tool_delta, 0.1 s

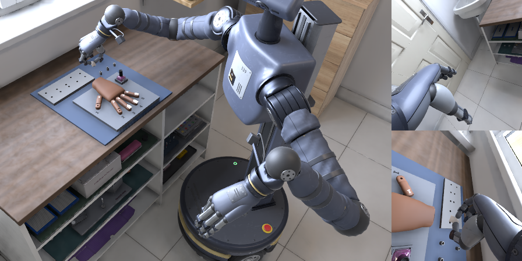R -329 929 1207, -6 99 13, -87 1 -49, 3, tips 18 33 107, 18 58 109, 7 45 64, -10 42 58, -21 41 53. L 131 800 472, 0 100 0, 95 0 31, 96, tips 15 12 123, 21 -106 124, 4 -106 125, -13 -107 122, -28 -104 102. Base. Camera 1032, 6 73 69, 100 -8 0

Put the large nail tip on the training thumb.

R545512493503502518497t499503498i501495497m500500500r500499500l501500500 L500500500 B500500500
